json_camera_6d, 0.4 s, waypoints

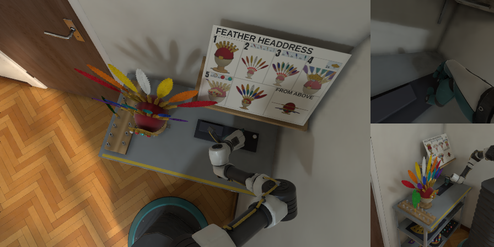R 226 53 1146, 2 -6 100, 90 -44 -4, 17, tips 17 25 107, 17 69 107, 6 44 74, -10 40 66, -22 39 59. Base. Camera 1171, 1 -28 -96
{"arm": {"position": [0.226, 0.053, 1.146], "rotation": [-0.440, -0.897, -0.050, 0.898, -0.438, -0.044], "gripper": 0.017, "thumb": [0.017, 0.025, 0.107], "index": [0.017, 0.069, 0.107], "middle": [0.006, 0.044, 0.074], "ring": [-0.010, 0.040, 0.066], "little": [-0.022, 0.039, 0.059]}, "base": [0.000, 0.000, 0.000]}

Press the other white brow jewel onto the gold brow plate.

{"arm": {"position": [0.347, 0.053, 1.168], "rotation": [0.024, -0.997, 0.072, 1.000, 0.022, -0.022], "gripper": 0.017, "thumb": [0.017, 0.024, 0.107], "index": [0.017, 0.069, 0.107], "middle": [0.007, 0.044, 0.074], "ring": [-0.010, 0.040, 0.066], "little": [-0.021, 0.039, 0.060]}, "base": [0.000, 0.000, 0.000]}
